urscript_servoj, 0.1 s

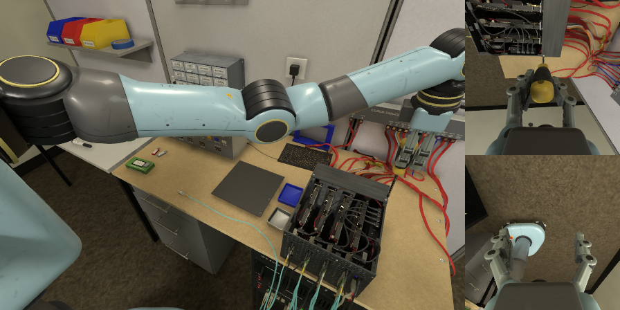R joints 29 0 83 0 -113 0, 507 -241 844, -6 0 -100, 0 -100 0, 104. L joints 68 40 38 15 -102 146, 554 656 1055, 9 7 -99, 2 100 8, 31. Torso joints 481. Camera 423 132 1419, -42 63 -65, 86 51 -6
servoj([0.5031, -0.0006, 1.4473, -0.0020, -1.9790, 0.0005]) # right
rq_move(0) # right
servoj([1.1945, 0.7058, 0.6548, 0.2563, -1.7872, 2.5415]) # left
rq_move(178) # left
set_torso([0.481])

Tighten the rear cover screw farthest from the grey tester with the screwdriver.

servoj([1.2133, 0.7049, 0.6247, 0.2458, -1.7738, 2.8302]) # left
rq_move(255) # left
